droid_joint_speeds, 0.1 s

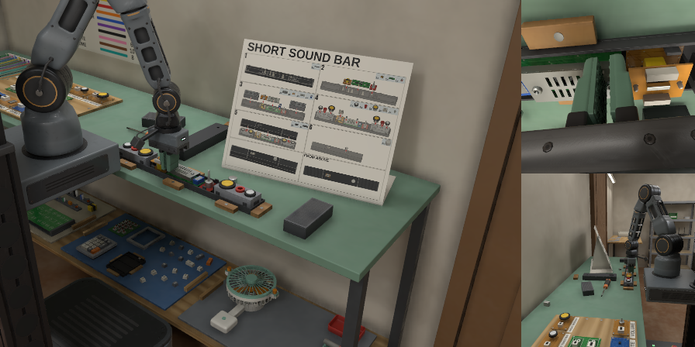R joints 45 23 140 0 17 129, 262 -204 42, 0 0 -100, -11 99 0, 8. Torso joints 483. Base. Camera -635 -1151 695, 72 52 -46, 60 -80 4

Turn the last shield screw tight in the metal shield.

[-0.01, -0.01, 0.01, -0.01, -0.01, 0.02, 0.87, 0.000, 0.000, 0.000, 0.00]
